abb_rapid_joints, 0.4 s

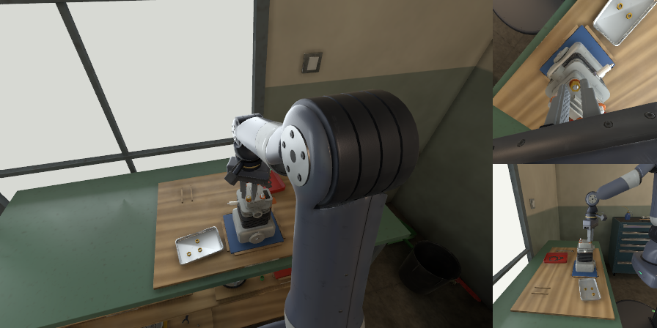R joints -2 23 91 0 67 29, 467 16 240, -1 0 -100, 45 89 0, 18. Torso joints 543. Base. Camera 23 133 758, 73 -18 -65, -24 -97 0
MoveAbsJ [-2.1,22.6,91.0,0.1,66.7,29.0], vmax, fine, tool0;
g_MoveTo 18.0;
Set_torso [543.3];
Set_base [0.0,0.0,0.0];

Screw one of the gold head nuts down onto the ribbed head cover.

MoveAbsJ [-2.4,22.5,90.4,-0.3,67.6,-26.0], vmax, fine, tool0;
